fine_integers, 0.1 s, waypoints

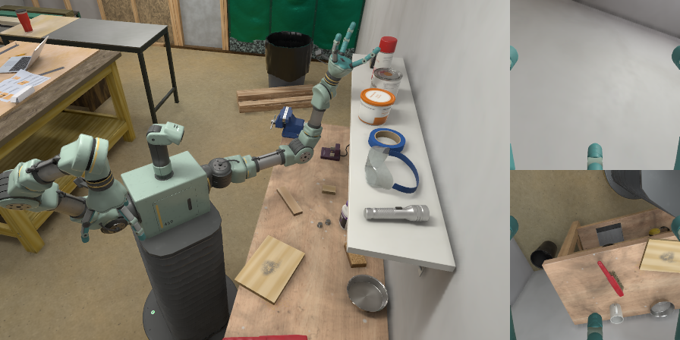R 302 -215 510, 0 0 -100, 0 100 0, 142, tips 0 -82 147, 71 41 147, -71 41 147. L 204 688 802, 30 16 94, -4 -98 18, 142, tips 0 82 147, 71 -41 147, -71 -41 147. Camera 995 -237 1213, -63 42 -65, 54 84 1
30189,-21513,51022,38,31415,16,14210,0,-8180,14669,7068,4079,14675,-7068,4079,14675,20435,68751,80170,4564,2684,30236,14210,0,8200,14657,7106,-4105,14654,-7109,-4104,14653

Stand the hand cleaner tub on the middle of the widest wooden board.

30205,-21517,51023,42,31401,24,14210,0,-8180,14669,7068,4079,14675,-7068,4079,14675,23377,68422,78138,10053,2275,30366,14210,0,8201,14657,7109,-4107,14652,-7110,-4105,14652
